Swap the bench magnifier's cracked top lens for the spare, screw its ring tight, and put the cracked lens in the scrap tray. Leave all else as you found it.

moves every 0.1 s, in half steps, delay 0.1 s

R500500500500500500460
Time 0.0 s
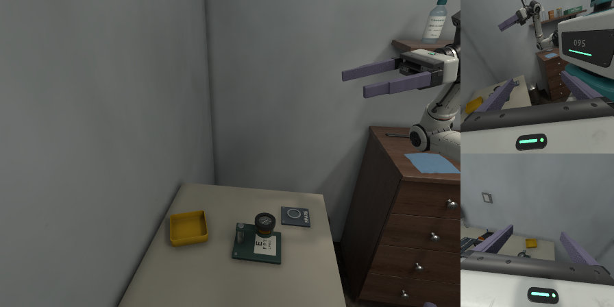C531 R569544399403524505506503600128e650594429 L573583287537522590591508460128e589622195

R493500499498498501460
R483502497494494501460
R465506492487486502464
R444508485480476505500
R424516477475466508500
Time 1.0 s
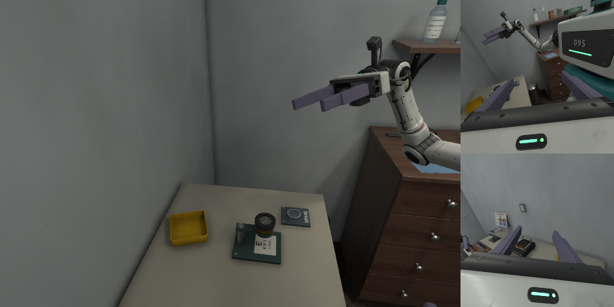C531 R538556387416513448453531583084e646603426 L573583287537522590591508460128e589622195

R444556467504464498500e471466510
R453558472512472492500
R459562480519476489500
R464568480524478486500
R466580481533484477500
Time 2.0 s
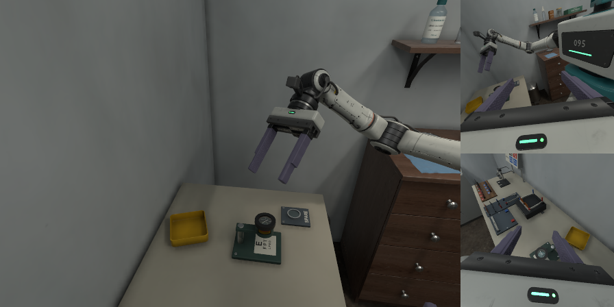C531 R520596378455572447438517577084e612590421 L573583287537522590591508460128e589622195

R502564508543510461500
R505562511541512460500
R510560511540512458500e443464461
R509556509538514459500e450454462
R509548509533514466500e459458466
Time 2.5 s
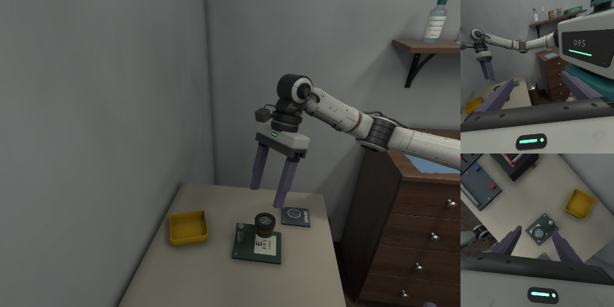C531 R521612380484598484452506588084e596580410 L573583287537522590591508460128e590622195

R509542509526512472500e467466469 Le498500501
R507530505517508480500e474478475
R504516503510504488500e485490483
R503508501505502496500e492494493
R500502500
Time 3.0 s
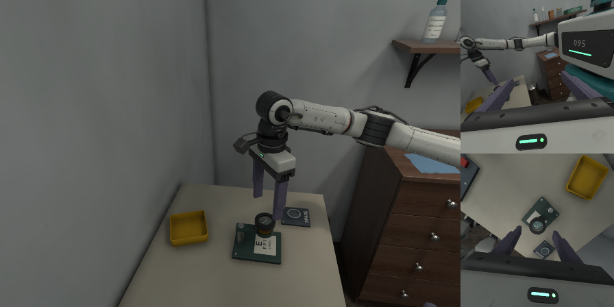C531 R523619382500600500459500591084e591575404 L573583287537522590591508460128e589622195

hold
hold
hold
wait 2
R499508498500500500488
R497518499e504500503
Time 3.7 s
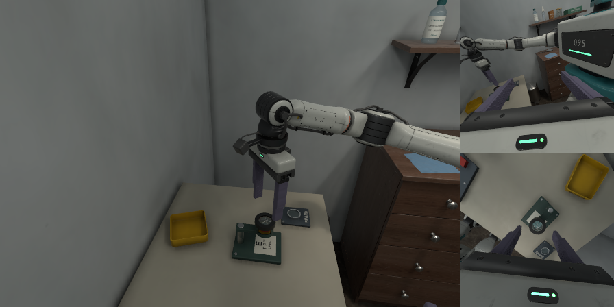C531 R523619382500600500459500591084e591575405 L573583287537522590591508460128e590622195

R497534499e502498504
R497544499e505508506
R497544499
R498538501
R500528500
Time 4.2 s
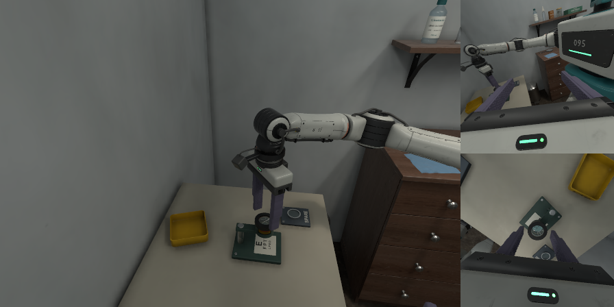C531 R522629381500600500459500591072e592576406 L573583287537522590591508460128e589622195

R500520500
hold
R500504500
R500500500
R500500500500500500460
R500500500500500500460
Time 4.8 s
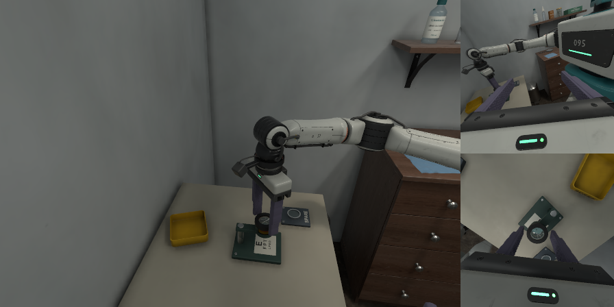C531 R522633382500600500459500591072e592579406 L573583287537522590591508460128e589622195

R500500500500500500460
R500500500500500500460
R502500499500500500490
R502500499500500500490
R502500499499500498490
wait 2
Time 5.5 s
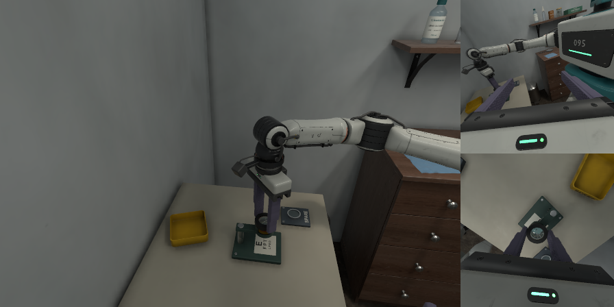C531 R522633382500600500459500591054e592579406 L573583287537522590591508460128e589622195

hold
hold
R502500499500484500500
R502500499500464500500
R502500499499434498500
R502500499500406500500
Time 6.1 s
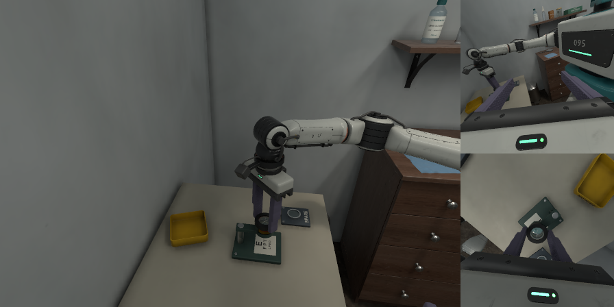C531 R522633382500600500443500582054e592578406 L573583287537522590591508460128e589622195

R500500500500394500500
R500500500499394498500
R500500500500394500500
R500500500500394500500
R500500500500394500500
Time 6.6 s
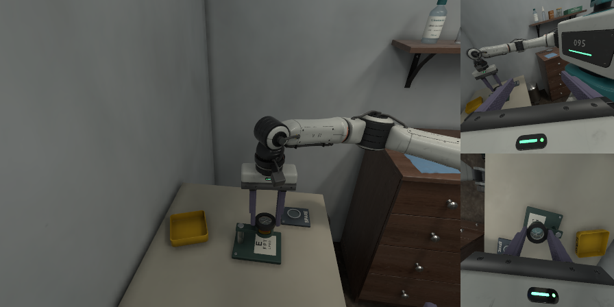C531 R522633381500600500401500488054e592578406 L573583287537522590591508460128e589622195

R498500501500394500500
R498500501500394500500
R498500501500394500500
R498500501500394500500
R497500499500398500500
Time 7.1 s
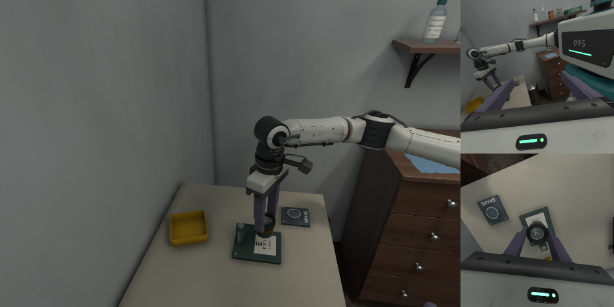C531 R523633382500600500457500410054e592578406 L573583287537522590591508460128e589622195

R497500499500410500500
R497498499500426500500
R497496499500450500500
R497494499500470500500
R497494499500486500500
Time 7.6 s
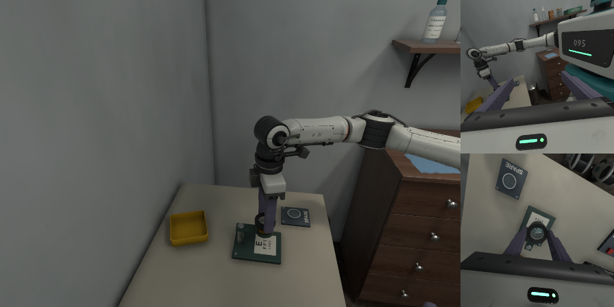C531 R523633382500600500516500401054e592577407 L573583287537522590591508460128e589622195

hold
hold
R496496497500504500514
R496498497500510500500
R496500497500526500500
R497500499500544500500
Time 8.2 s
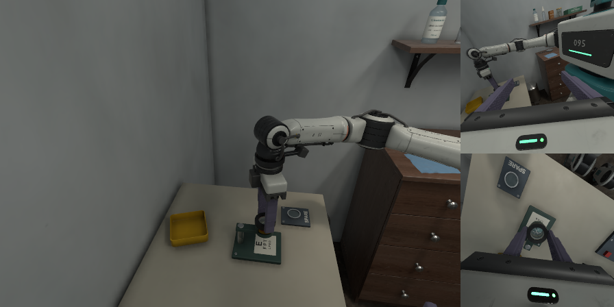C531 R522633382500600500512500401067e592577406 L573583287537522590591508460128e589622195

R500500500500572500500
R501500502500596500500
R500500500500604500500
R500500500500606500500
R500500500500608500500
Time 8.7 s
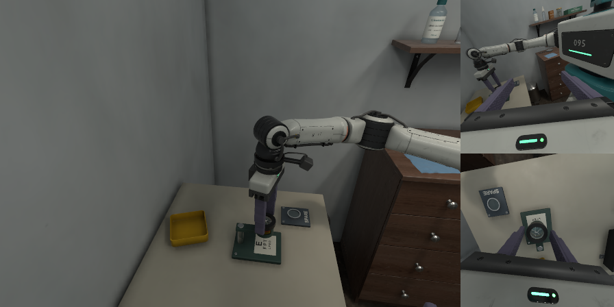C531 R522633382500600500438500421068e592578406 L573583287537522590591508460128e589622195

R500500500500608500500
R502500499500606500500e498494501
R502500499500606500500
R500500500500608500500
R498500501500608500500
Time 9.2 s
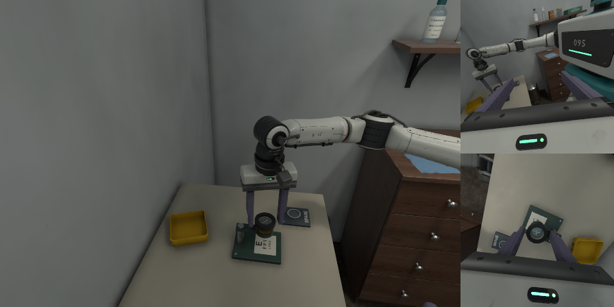C531 R522633381500600500400500501068e592578406 L573583287537522590591508460128e590622195

R500500500500606500500
R500500500500606500500
R500500500500608500500
R500500500500608500500
R500500500500608500500
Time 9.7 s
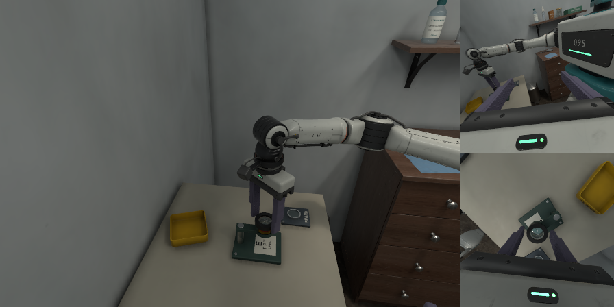C531 R522633381501600500458500591068e592579406 L573583287537522590591508460128e590622195

R500500500500606500500
R500500500501606502500
R500500500501608502500
R500500500500608500500
R500500500500606500500
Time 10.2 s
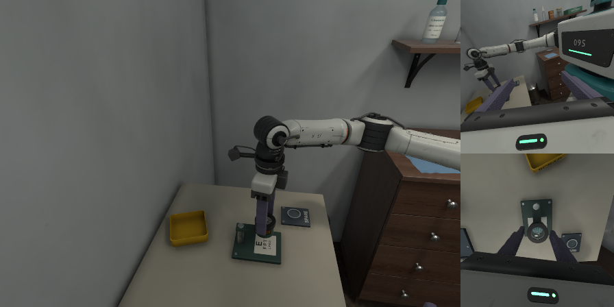C531 R522633381500600500546500589068e592579406 L573583287537522590591508460128e590622195

R500500500500606500500
R500500500500608500500
R500500500500608500500
R500500500500606500500
R500500500500606500500
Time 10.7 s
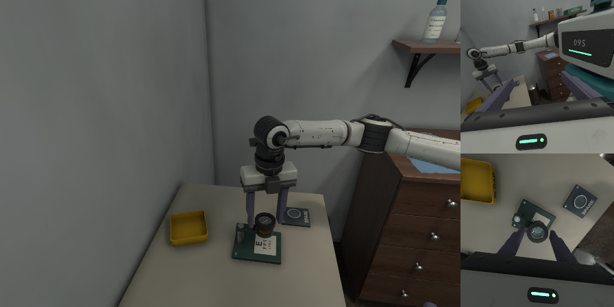C531 R522633381500600500600500497068e592581406 L573583287537522590591508460128e590622195

R500500500500604500500e500498500
R500500500500590500500
R500500500500570500460
R500500500499548498460
R500500500499530498460
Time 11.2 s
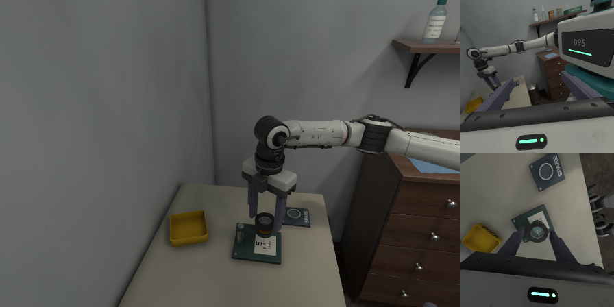C531 R522633382500600500566501425068e592581405 L573583287537522590591508460128e590622195

R500500500500510500500
R500500500500494500460
R500500500500476500490
R500500500501456502490
R500500500500428500490
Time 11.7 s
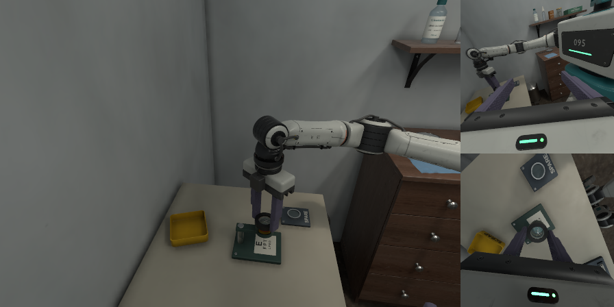C531 R522633382500600500569500428055e592581406 L573583287537522590591508460128e590622195

R500500500500406500500
R500500500500396500500
R500500500500394500500
R500500500498392501500
R498500501500392500500
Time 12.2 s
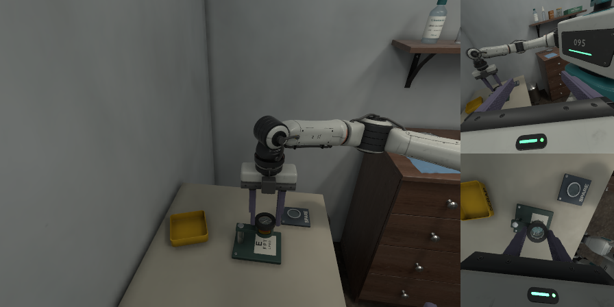C531 R522633381500600500599500510055e592580406 L573583287537522590591508460128e590622195

R498500501500394500500
R498500501498394501500
R498500501500392500500
R497500499500392500500
R497500499498394501500
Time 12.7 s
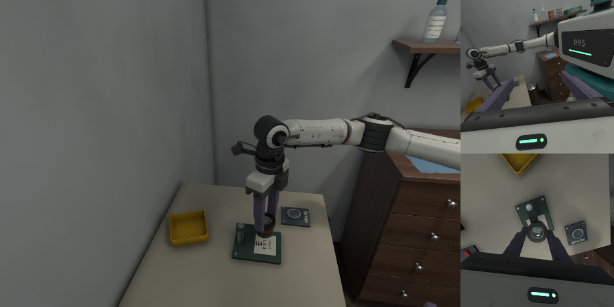C531 R523633382500600500543500590055e592579406 L573583287537522590591508460128e590622195

R497500499498394501500
R497500499498392501500
R497500499498392501500
R496500497498394501500
R496500497498394501500
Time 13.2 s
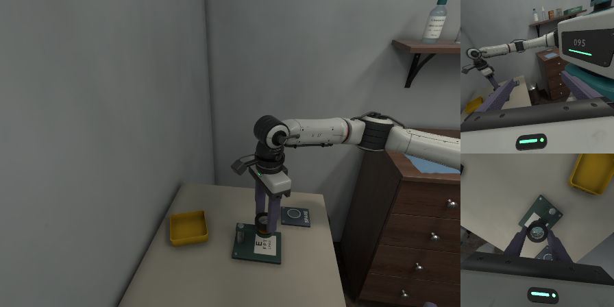C531 R523633382500600500447500585055e592579406 L573583287537522590591508460128e590622195

R496500497498392501500
R498500496498392501500
R498500496500392500500
R498500496499392498500
R498500496499392498500
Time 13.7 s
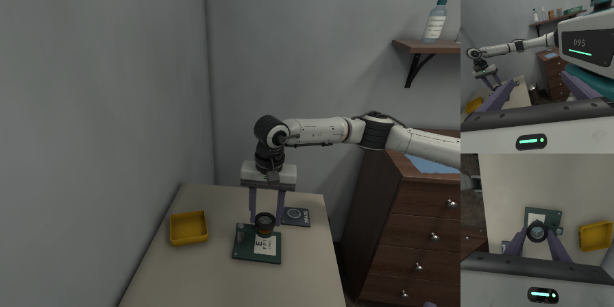C531 R522632382500600501400500509055e592578406 L573583287537522590591508460128e590622195

R500500496499394498500
R500500496499394498500
R501500497499392498500
R501500497499392498500
R501500497499396498500
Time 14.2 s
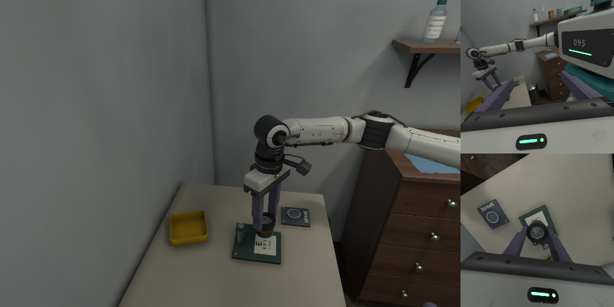C531 R522632382500600500448500415055e592578406 L573583287537522590591508460128e590622195

R501500497500408500500
R501500497500426500500
R501498497502450499500
R502496499502470499500
R502496499500484500500
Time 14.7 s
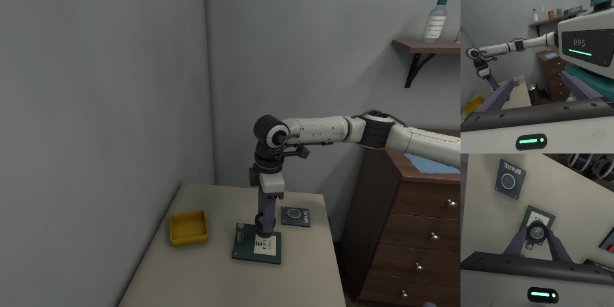C531 R522632382500600500514500401055e592577406 L573583287537522590591508460128e590622195

hold
hold
R502498499502506499513
R502500499502512499500
R502500499500526500500
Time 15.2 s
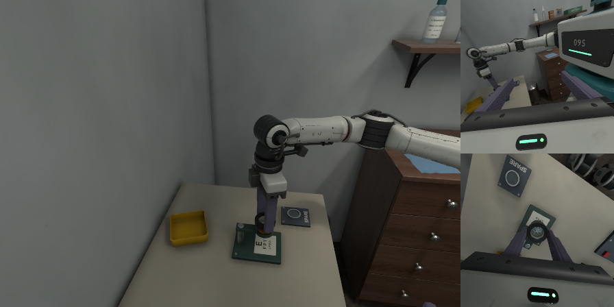C531 R522632382500600500517500401055e592577406 L573583287537522590591508460128e590622195

R500500500500544500500
R498500501502572499500
R500502500502594499500
R500500500500604500500e501496502
R501500502500608500500
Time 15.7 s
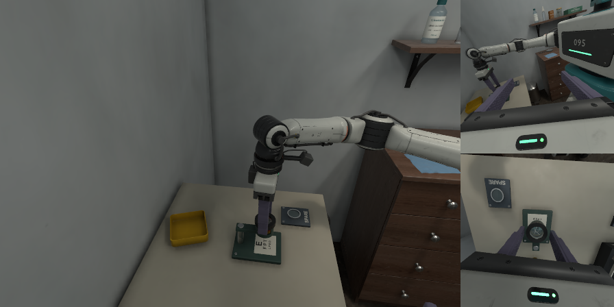C531 R522632381500600501464501407068e592578406 L573583287537522590591508460128e590622195

R501500502500608500500
R500500500500608500500
R500500500500608500500
R500500500500608500500
R500500500500606500500
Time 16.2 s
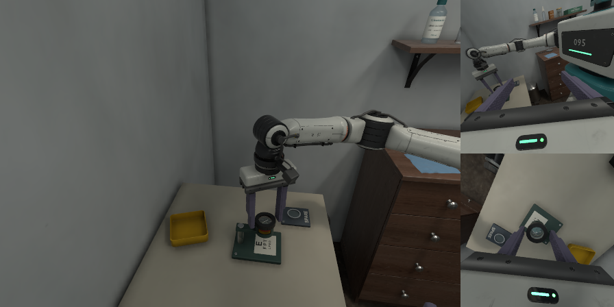C531 R522632382500600500402500482068e592578406 L573583287537522590591508460128e590622195

R500500500500606500500
R500500500500608500500
R499500498500608500500
R499500498501608502500
R500500500501608502500
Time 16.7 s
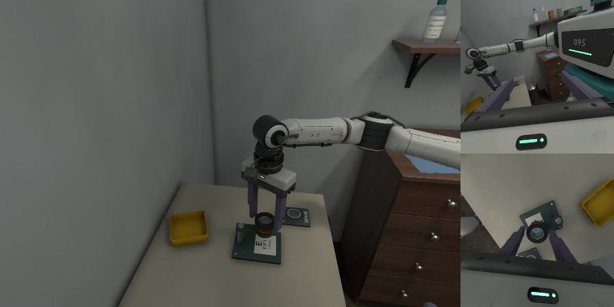C531 R522632382501600500433501574068e592579406 L573583287537522590591508460128e590622195

R501500502500606500500
R500500500500606500500
R499500498500608500500
R500500500500608500500e501494502
R500500500500608500500
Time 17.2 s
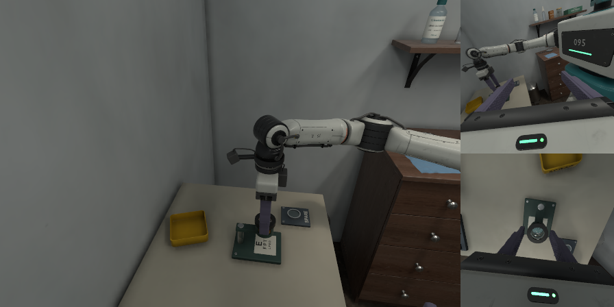C531 R522632381500600500538500593068e592579406 L573583287537522590591508460128e590622195

R500500500500608500500
R500500500500606500500
R500500500500606500500
R500500500500608500500
R500500500500608500500
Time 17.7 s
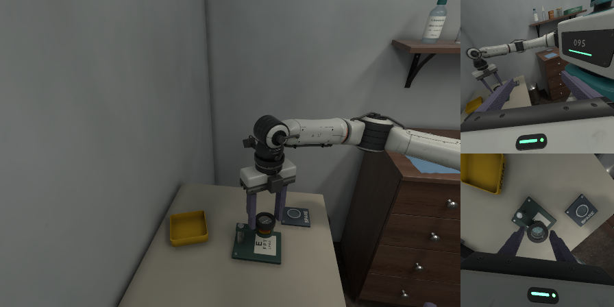C531 R522632381500600500599500517068e592580406 L573583287537522590591508460128e589622195

R500500500500606500500
R500500500500604500500
R500500500500590500500
R500500500500570500460
R500500500500548500460
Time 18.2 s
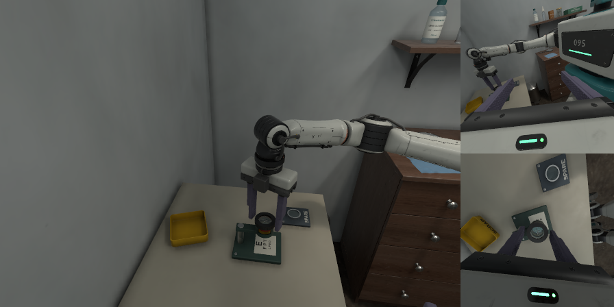C531 R522632382499600500573501431068e592581406 L573583287537522590591508460128e589622195

R500500500500528500460
R500500500499510498460
R500500500499494498490
R500500500500476500490
R500500500500456500490
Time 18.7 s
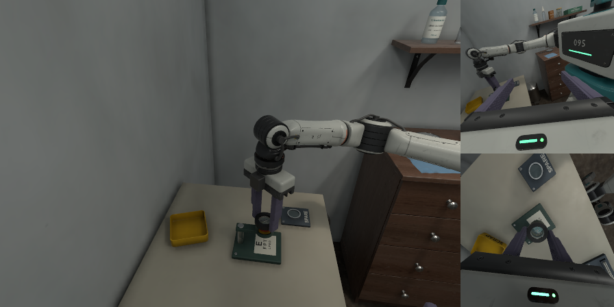C531 R522632382500600500563500422055e592581406 L573583287537522590591508460128e589622195

R500500500500428500500
R500500500500406500500
R500500500500396500500
R500500500500394500500
R500500500500392500500
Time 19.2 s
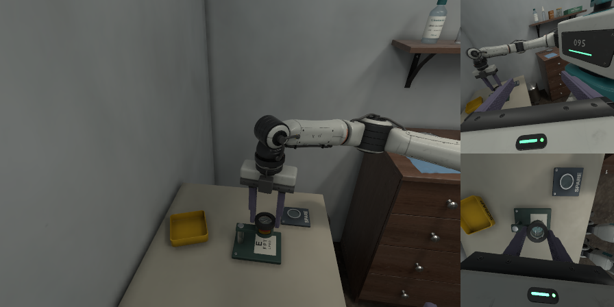C531 R522632381500600500598500479055e592580406 L573583287537522590591508460128e590622195

R498500501500392500500
R498500501500394500500
R498500501500394500500
R498500501500392500500
R498500501500392500500
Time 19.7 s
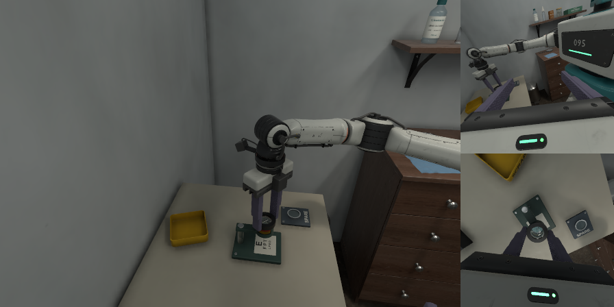C531 R523632382500600500562500579055e592579406 L573583287537522590591508460128e589622195

R497500499500392500500
R497500499500392500500
R497500499500394500500
R496500497501394502500
R496500497501392502500
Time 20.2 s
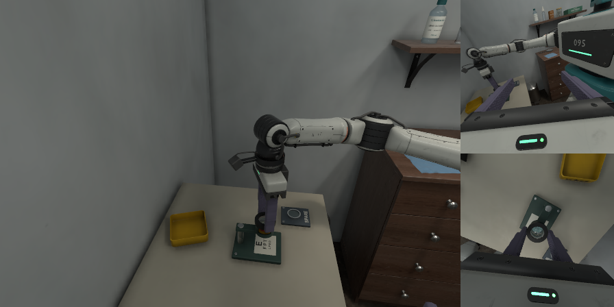C531 R523632382500600500466501594055e592579406 L573583287537522590591508460128e589622195

R496500497500392500500
R496500497500392500500
R498500496501392502500
R498500496498392501500
R498500496498392501500
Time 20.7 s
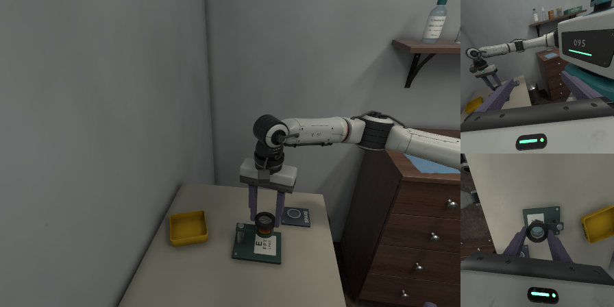C531 R522632382501600500404501530055e592578406 L573583287537522590591508460128e589622195

R498500496498392501500
R500500496498392501500
R500500496498392501500
R500500496498394501500
R500500496498394501500
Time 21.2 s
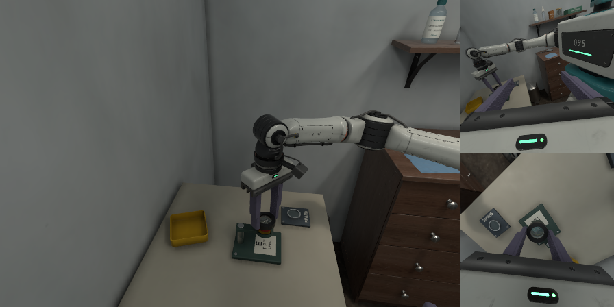C531 R522632382500600501425501434055e592578406 L573583287537522590591508460128e589622195

R501500497498394501500
R501500497500408500500
R501500497500426500500
R501498497497448499500
R502496499499470498500
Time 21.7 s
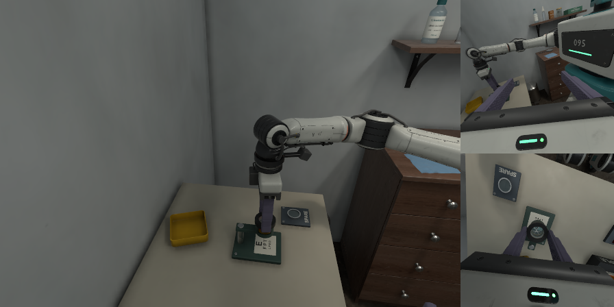C531 R522632382500600501508501400055e592577406 L573583287537522590591508460128e590622195

R502496499500486500500
hold
hold
R502498499499504498513
R502500499499510498500
